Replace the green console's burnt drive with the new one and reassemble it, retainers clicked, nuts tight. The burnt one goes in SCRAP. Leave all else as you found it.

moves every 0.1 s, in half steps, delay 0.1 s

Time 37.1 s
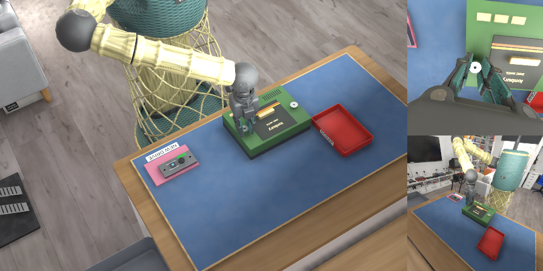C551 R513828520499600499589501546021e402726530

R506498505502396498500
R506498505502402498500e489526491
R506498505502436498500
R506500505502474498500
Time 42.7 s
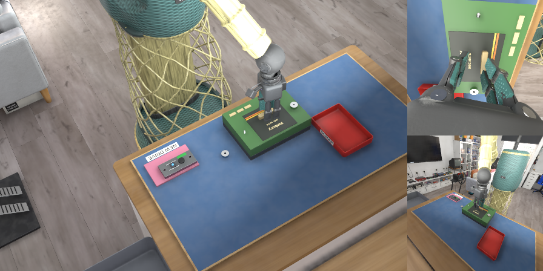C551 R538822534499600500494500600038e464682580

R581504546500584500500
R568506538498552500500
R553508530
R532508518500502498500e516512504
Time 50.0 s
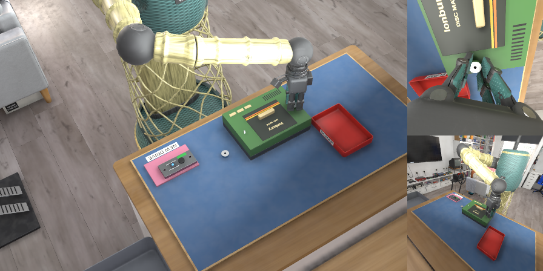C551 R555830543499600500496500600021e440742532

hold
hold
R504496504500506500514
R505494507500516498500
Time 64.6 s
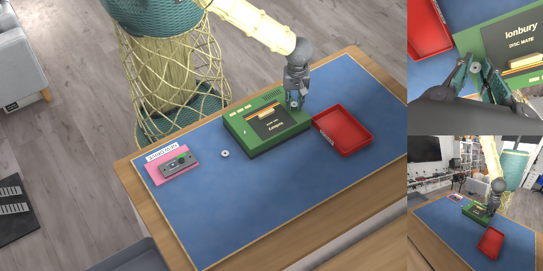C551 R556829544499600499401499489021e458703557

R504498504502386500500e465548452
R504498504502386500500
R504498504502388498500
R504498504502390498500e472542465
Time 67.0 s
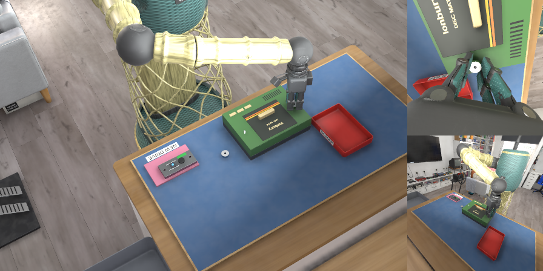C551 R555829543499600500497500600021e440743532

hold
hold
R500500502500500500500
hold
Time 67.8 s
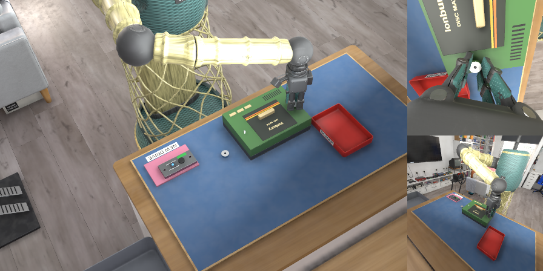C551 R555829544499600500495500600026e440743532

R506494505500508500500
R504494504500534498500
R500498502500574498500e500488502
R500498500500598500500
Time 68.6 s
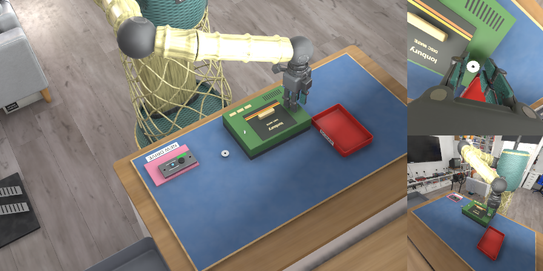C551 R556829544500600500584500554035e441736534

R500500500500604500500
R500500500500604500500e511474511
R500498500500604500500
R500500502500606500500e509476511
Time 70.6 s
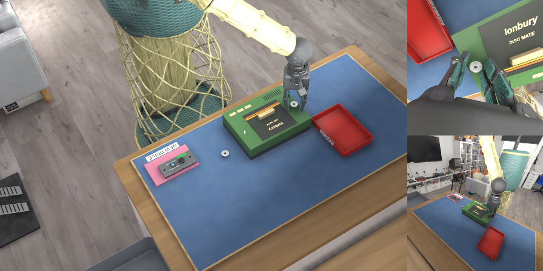C551 R556829544500600501408499540035e463698564

R500498500498618500500
R498498500500618500500e543472561
R500500500500618502500e545476562
R500500500498618502500
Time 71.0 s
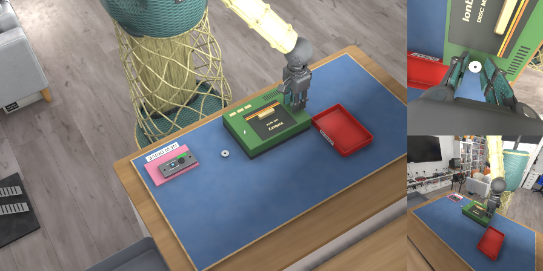C551 R556829544500600501473499596035e472692577

R500500500498618500500e547484568
R500498500498586500500
R498498500500538500500
hold
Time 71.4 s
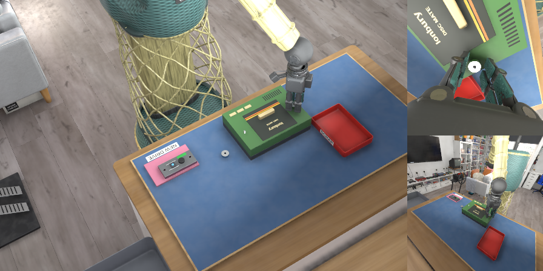C551 R556829544500600500534500594035e479690587

hold
R500502500500500500480
hold
hold
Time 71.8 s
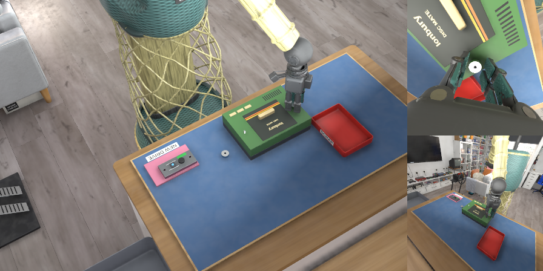C551 R556829544500600500534500594022e479690587

hold
R502500500500498500500
R502500500500468500492
R502500502500420500500e469508456
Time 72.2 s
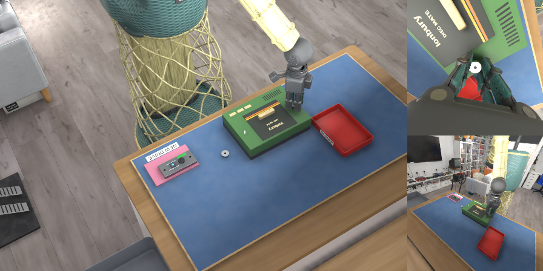C551 R556829544500600500526500597021e478690586

R502498502500390500500
R502498502502382498500e450520430
R502498502502380498500
R502498502502380498500e450530428
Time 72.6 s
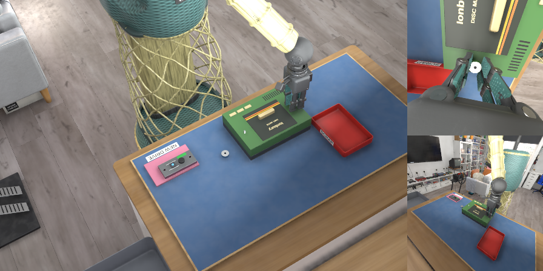C551 R556829544499600499444500583021e469693573

R502498502502380500500
R504498502504380500500e451540432
R504498502504382500500
R504498504504382500500e457548439
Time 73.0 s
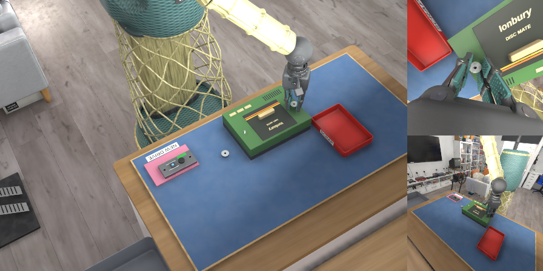C551 R556829544499600499400499510021e460701560

R504498504502382498500
R504498504502384498500e463546450
R504498504504386498500
R504496504504386500500e471548458
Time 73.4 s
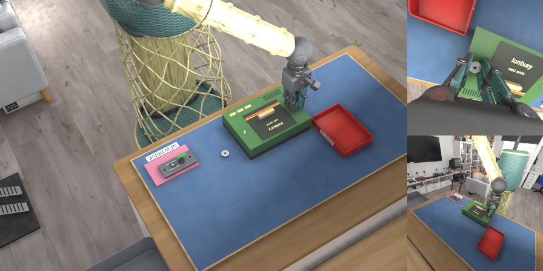C551 R556829544499600499428499431021e453710549

R504496504502386498500
R504496504502388498500e474544467
R506496505502390498500
R506496505504392498500e481540474
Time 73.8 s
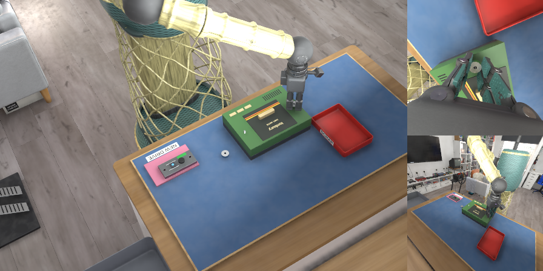C551 R556829544499600499503499400021e448719543

R506496505504392498500e481542474
R506496505502390498504
R506496505502390498500e486538480
R506496505502392498500
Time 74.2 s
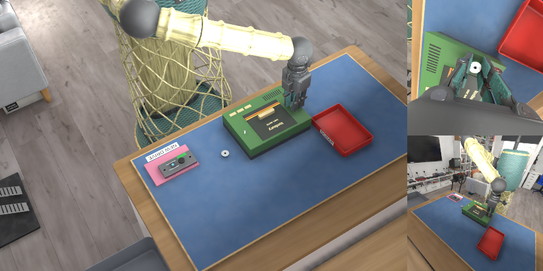C551 R555829544499600499574500433021e445726538

R506494505502392498500e488536483
R506494505502392500500
R506494505502394500500e491532487
R506494505502396498500
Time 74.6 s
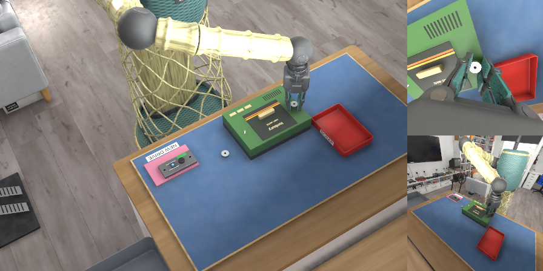C551 R556829544499600499600501506021e443733535

R506498505502396498500e489532487
R506498505502396498500
R506498505502396498500e493524491
R506498505502396498500e493526491
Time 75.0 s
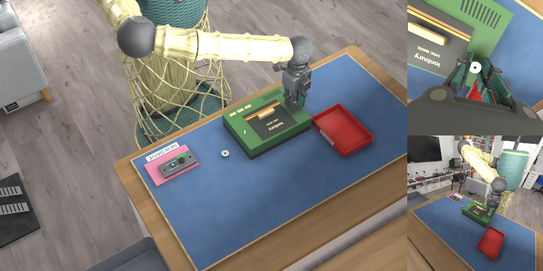C551 R556828544499600499567501574021e441738533

R506498505502396498500
R506498505502396498500e497522494
R506498505502416498500
R506500505502456498500
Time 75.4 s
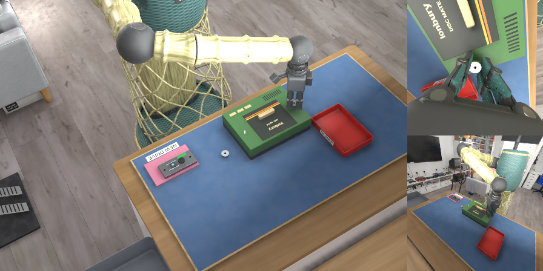C551 R555828544499600499502501600021e440742532

hold
hold
R507482507500508498500e498498500
R513468512500522498500e504486504
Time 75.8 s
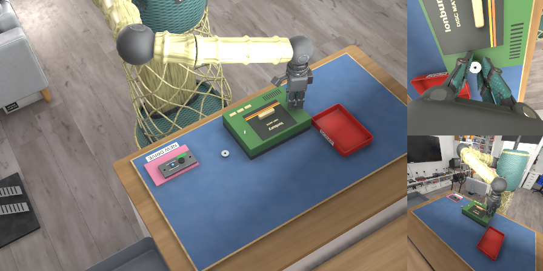C551 R556827544499600500499500600021e440742532

R535466528500550498500e528478515
R556480543500578500500e557478527
R565508550500592502500e573488532
R561536545500594500500e569500530
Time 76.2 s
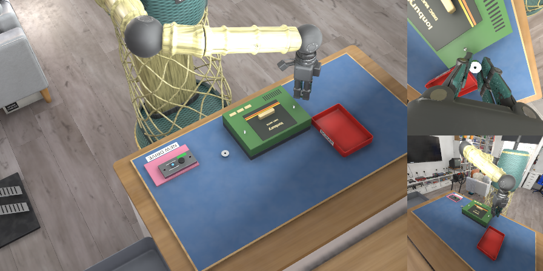C551 R566824552499600500548500588021e451738537

R541564531498596498500e556512522
R520582516498596498500e539524512
R507582507500578500500e525526507
R502568502500554500500e514526502
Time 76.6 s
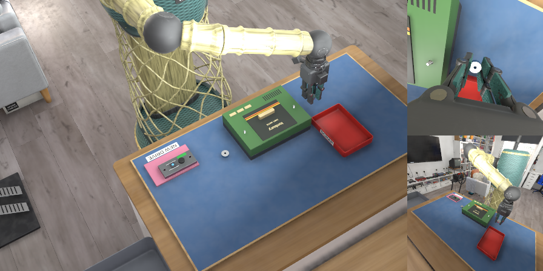C551 R572840556499600500592500539021e460742541

R500544500498528500500
R498528502
R500512500500502500500
R500506500
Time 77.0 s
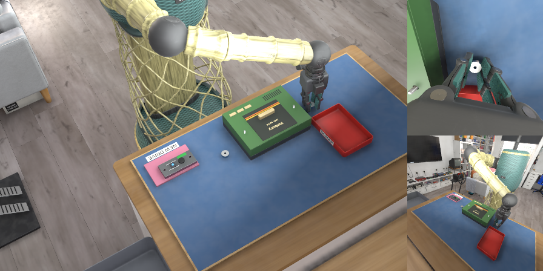C551 R572846557499600500596501527021e462745541

R500504500
hold
hold
R500500500
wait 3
R500500500500500500515
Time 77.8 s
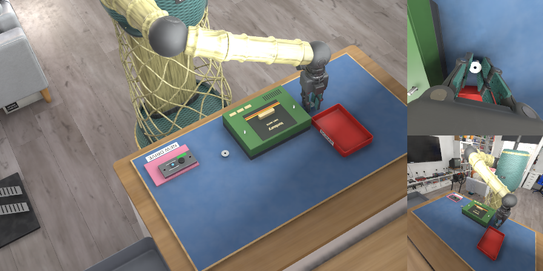C551 R572846556499600500596501527021e462745541

hold
hold
hold
R500494500500504500500
R500480500500514500500
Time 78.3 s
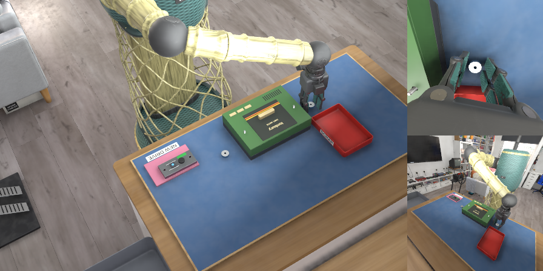C551 R572847556499600500597501526036e461745541

R498458500500530500500
R494430499500548500500e485450504
R485412494500562500500e473438503
R464416482498566500500e456436497
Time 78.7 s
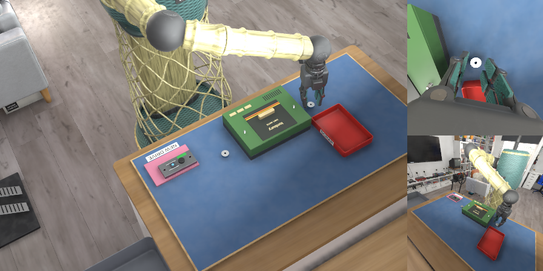C551 R571835556500600500600500499036e458735542

R441434471500568500500e437438491
R420458461500570500500e423446485
R408476455500572500500e415456482
R403492455500572502500e413462484
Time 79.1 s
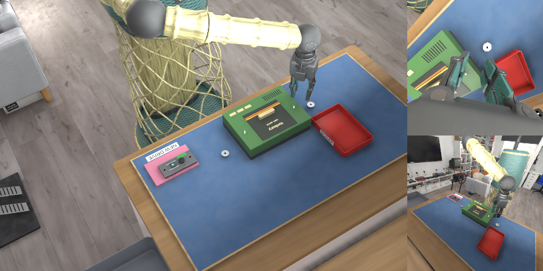C551 R557823549500600499586499449036e442723539

R403500455502568502500e417468487
R410506458502558500500e423476489
R424512463500544502500e435486491
R448526476500522502500
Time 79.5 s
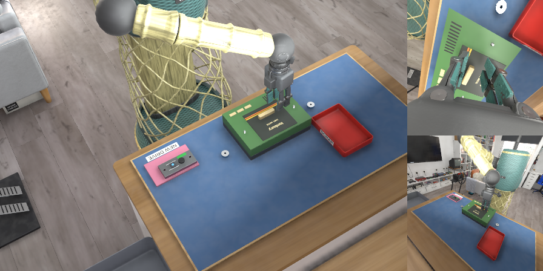C551 R537823539501600500553500415036e425717536

R473532487
R491530495
R498520500
R500510500
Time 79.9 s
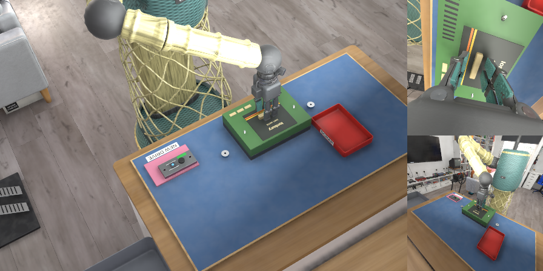C551 R532829537500600500548500413036e424719535

R500504500
R500502500
hold
hold
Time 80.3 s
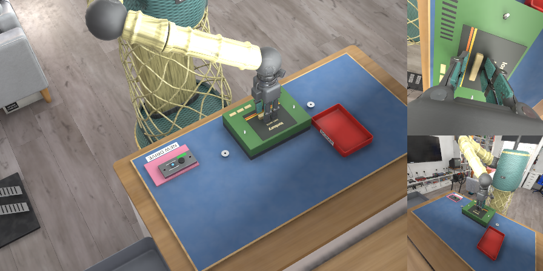C551 R532830537500600500549500413036e424720535

R500500502500502500471
hold
R500500500500500500500
hold
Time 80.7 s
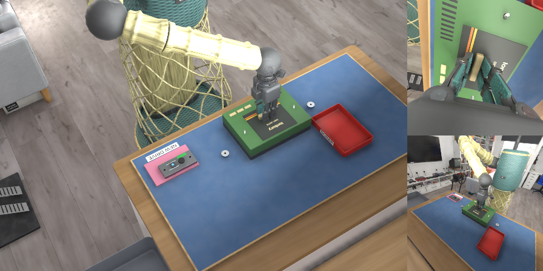C551 R532830536500600500548500412014e424719535

R500498502
R500486502
R500468502
R500446502e485478506
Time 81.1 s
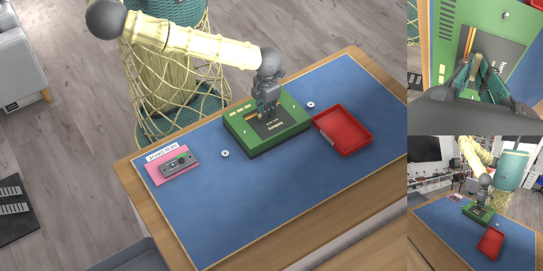C551 R532829536500600500548500412014e423718535

R500426502e483472508
R499432490e481474508
R495450471e481486504
R488472444e478502496
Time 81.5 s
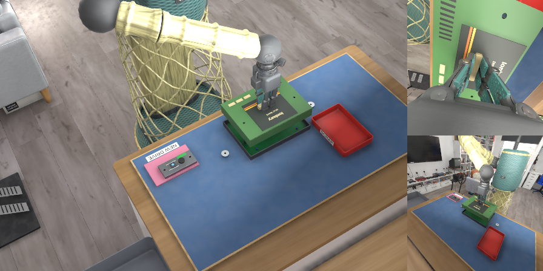C551 R531815535500600500548500412014e419713536

R483484418e477514489
R477492403e477520487
R477496401e479522488
R477496401e483522488
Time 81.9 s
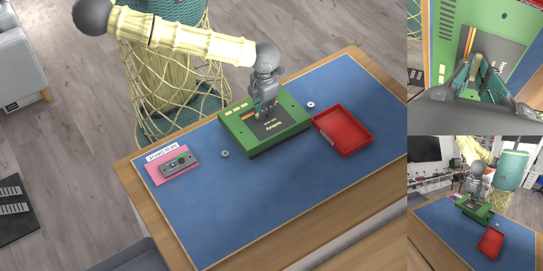C551 R527812517500600501548501412014e414717534

R477498399e489524489
R477500399e495526489
R477500401e497526490
R477502401e501528490
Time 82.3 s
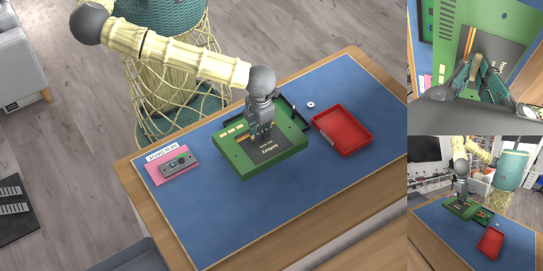C551 R522812495500600501548501412014e412723531

R477508401
R480524409
R483540420
R488560444
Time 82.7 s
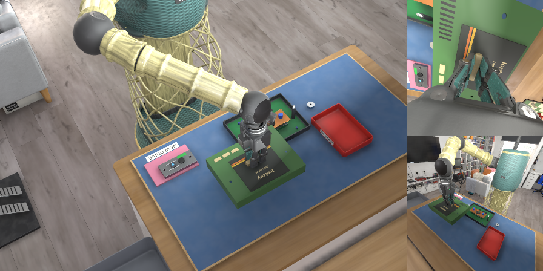C551 R517816474500600501548501412014e415731529

R493576471e512548487
R499576492e505546489
R500564500
R502544502
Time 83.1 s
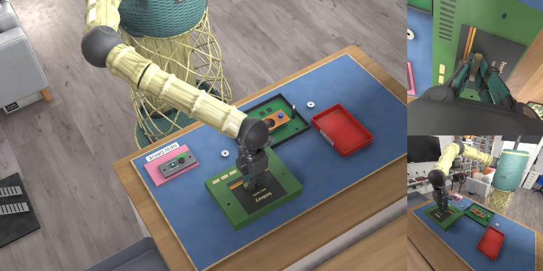C551 R516831468500600501548501412014e417740527

R502526504
R502510502
R500504502
R500502500
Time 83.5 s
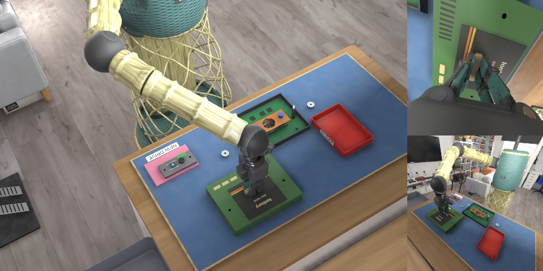C551 R516837468500600500548500412014e418742527

hold
hold
R500502500500500500518
hold
hold
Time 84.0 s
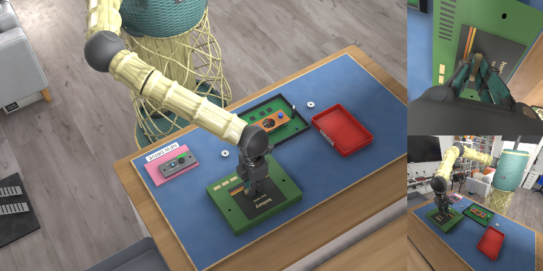C551 R516837468500600500548500412018e418742527

hold
R502496502
R502478502
R501456506
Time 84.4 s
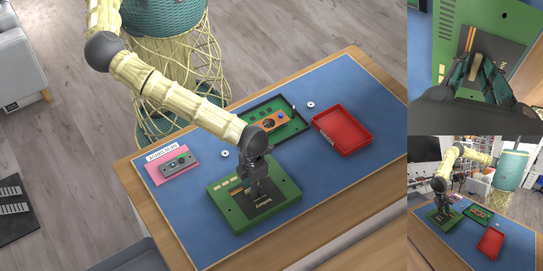C551 R516837468500600500548500412032e418741527

R503438525
R506438551e479458508
R509452580e471458509
R511474600e475460509
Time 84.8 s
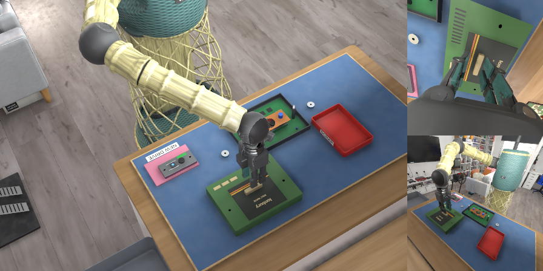C551 R517825476500600500548500412032e413732528

R514488608e485462510
R515494612e489466511
R513498612e495470509
R512502610e501472510
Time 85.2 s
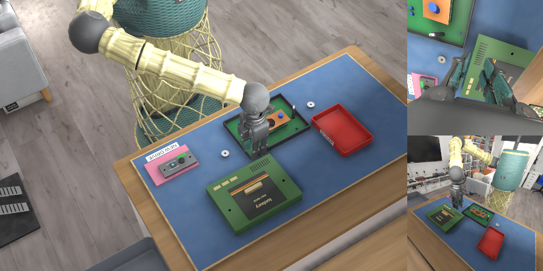C551 R520822499500600499548499412032e410724531

R514508608502502500500e507478509
R513516602
R511526582
R508532557
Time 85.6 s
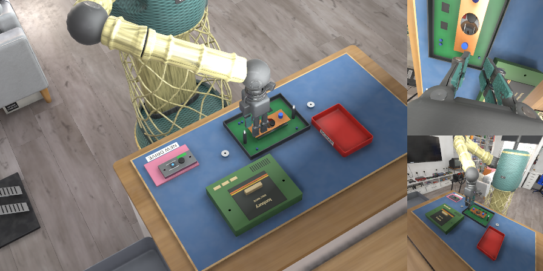C551 R522824521500600499547500412032e413719533

R505530531
R501520512
R500512504
hold
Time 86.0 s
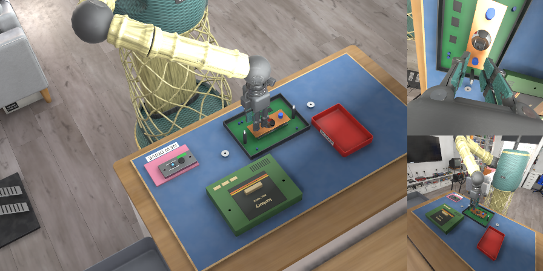C551 R523830527500600500547500412032e414720533

hold
R502516500e501514494
R500530500e505522493
R500532502
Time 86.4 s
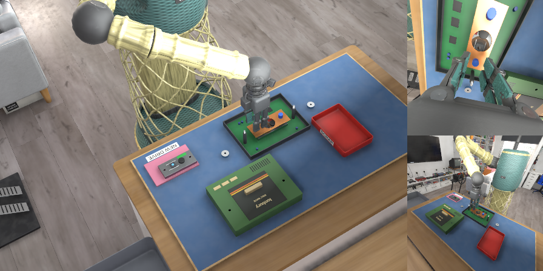C551 R523832527500600500547500412032e415723532

R500520502
R500510502
R500504500
hold
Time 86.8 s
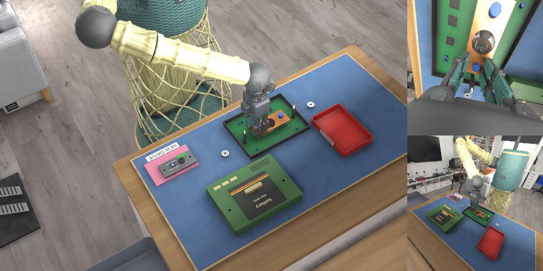C551 R523837528500600500547500412032e416724531

hold
hold
R500500502500500500475
hold
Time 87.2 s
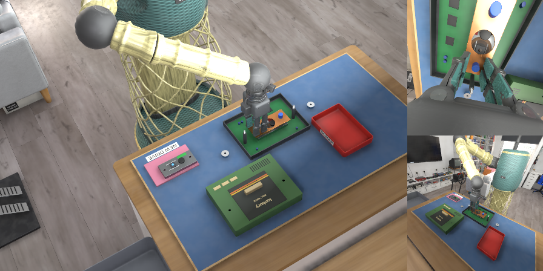C551 R523837527500600500547500412032e416724531

R500500500
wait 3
R502498502
R502492502
R502486502
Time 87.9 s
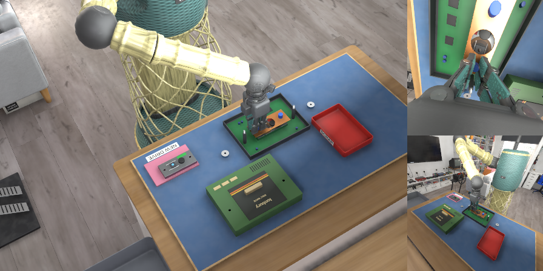C551 R523837527500600500547500412011e416724532

hold
hold
hold
R500482500
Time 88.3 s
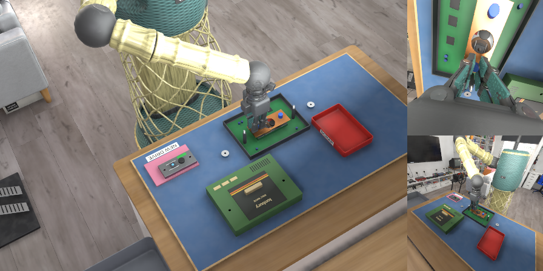C551 R523835527500600500547500412011e416723532

R502464498
R513450489e498488504
R529448475e510494503
R552460454e534504504
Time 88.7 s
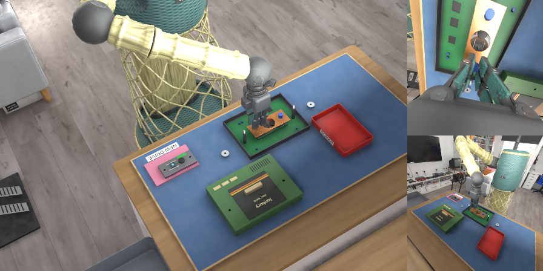C551 R525827526500600500547500412011e416720533

R567478439e556518502
R576496432e570530502
R574510432e574538502
R565532439e568546502
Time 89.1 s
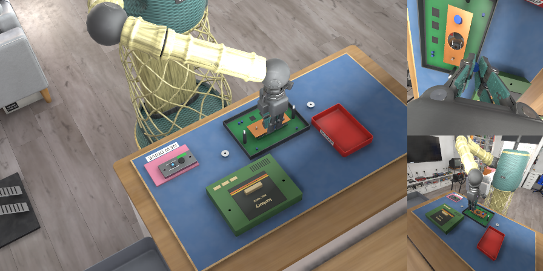C551 R539823513499600501547502412011e430727533

R554550450e560552501
R536572466e547556497
R520584482e531554495
R507576493
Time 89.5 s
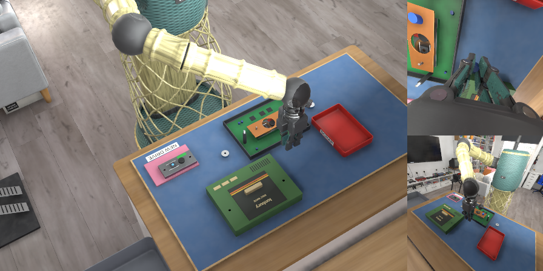C551 R549835503499600501547501412011e441738533

R502560500
R500538502
R500524502
R500510500
